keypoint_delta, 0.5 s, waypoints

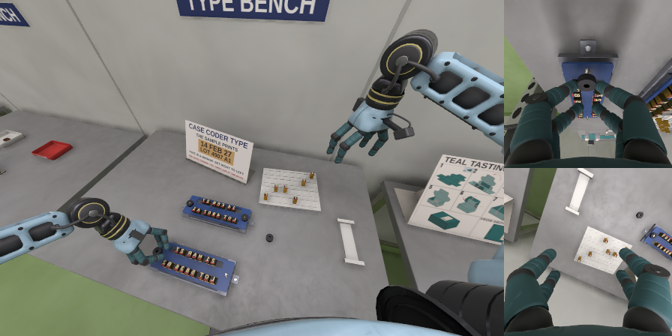R 270 305 340, 0 100 0, -97 0 -26, 87, tips 19 -52 131, 19 51 131, -19 52 131, -19 -52 131. L -283 552 159, 44 89 -12, 26 0 96, 22, tips 18 17 131, 19 -21 131, -19 -14 130, -19 14 130. Base. Camera 620, 0 74 67, 100 0 0

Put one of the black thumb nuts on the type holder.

R500500500505500501496500499t500500500i500501500m500500500r500500500 L499514501497501486505501515t500496499i500507498m500501500r500499500 B500500500
